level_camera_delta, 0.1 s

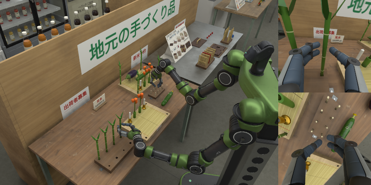R 184 1240 1595, 11 99 7, 99 -11 0, 12, tips 0 -15 145, 12 14 146, -12 14 146. L -86 1217 1105, -77 6 64, 64 0 77, 24, tips 0 21 146, 12 -20 147, -12 -20 146. Base. Camera 1372, 2 64 77, 100 -3 0

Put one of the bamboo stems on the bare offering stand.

R500500500500500500501t500500500i500501500m500501500 L500500500501499501494t500495500i500506500m500505500 B500500500
